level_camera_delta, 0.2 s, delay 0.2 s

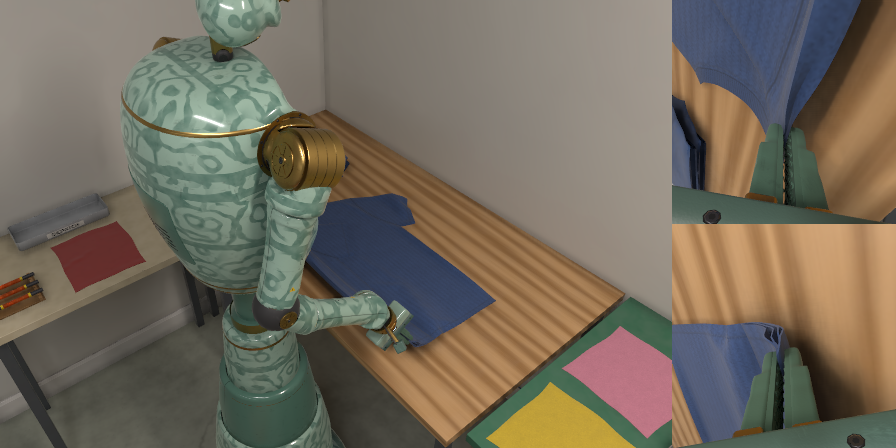R 160 1181 970, 49 83 27, -65 56 -51, 4. L -218 1184 1445, 27 80 54, -64 56 -52, 4. Base. Camera 1245, -1 64 77, 100 2 0

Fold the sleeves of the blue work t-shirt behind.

R480523484502500498497 L480522483502500498497 B500500500
